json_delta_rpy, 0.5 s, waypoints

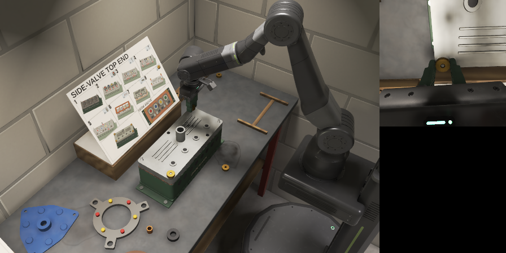R 578 95 155, 0 0 -100, -7 100 0, 27. Base. Camera -27 995 1149, 39 -58 -71, -82 -57 0

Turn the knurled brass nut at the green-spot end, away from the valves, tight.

{"arm": {"position": {"x": 0.0, "y": 0.0, "z": -2.0}, "rotation": {"roll": -0.1, "pitch": 0.0, "yaw": -59.7}, "grip": 0.00}}
